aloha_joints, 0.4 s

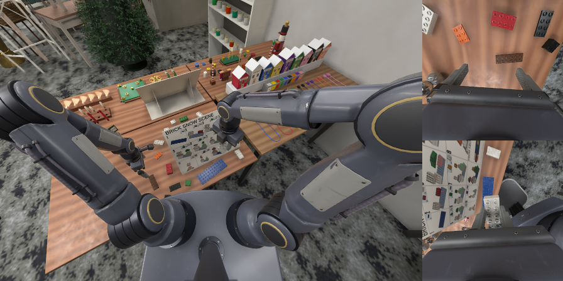R joints -37 20 -5 115 -18 57 87, 341 -60 316, 0 0 -100, -68 -73 0, 30. L joints 21 32 -14 123 -33 18 -67, 325 360 112, 0 0 -100, -92 -39 0, 110. Torso joints 575. Base. Head 0 58. Camera 40 2 834, 53 0 -85, 0 -100 0
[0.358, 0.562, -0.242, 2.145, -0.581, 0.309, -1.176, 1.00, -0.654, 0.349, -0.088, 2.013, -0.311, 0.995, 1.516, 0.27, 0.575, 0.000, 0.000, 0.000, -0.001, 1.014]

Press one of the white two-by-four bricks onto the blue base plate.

[0.359, 0.561, -0.242, 2.146, -0.582, 0.307, -1.177, 1.00, -0.655, 0.349, -0.088, 2.012, -0.312, 0.996, 1.517, 0.01, 0.575, -0.011, 0.019, -0.112, 0.000, 1.011]
